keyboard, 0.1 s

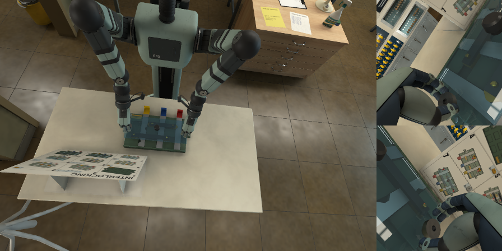R -183 856 368, 0 100 0, 1 0 -100, 38, tips 13 14 104, 20 65 105, 6 65 105, -9 34 55. L 95 857 354, -2 100 0, 26 0 97, 19, tips 19 -23 104, 21 -55 105, 5 -54 105, -8 -37 47. Base. Camera 923, 12 91 41, 99 -13 0

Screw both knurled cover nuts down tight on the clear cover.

R> a2 x1 L> a1 r1 x15
